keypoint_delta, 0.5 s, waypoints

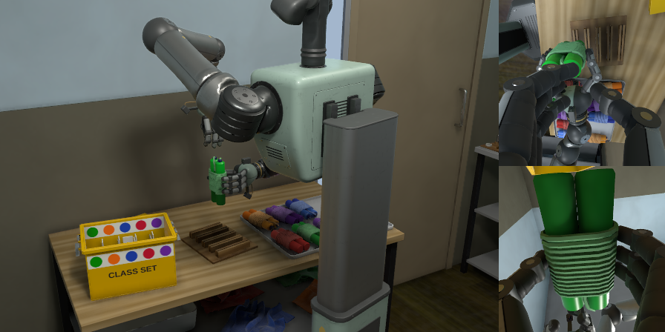R -107 674 1681, -80 1 -59, 59 -1 -80, 68, tips 0 -44 145, 23 42 147, 0 42 147, -23 42 146. L -133 536 1710, 4 100 -6, -45 7 89, 28, tips 0 18 145, 23 -12 145, 0 -27 152, -23 -20 150. Base. Camera 963, 0 35 94, 100 1 0

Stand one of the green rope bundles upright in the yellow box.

R500500500509499488491500511t500531493i500481498m500481498r500481497 L500500500489502522512498478t500499500i500487501m500473498r500471500 B500500500
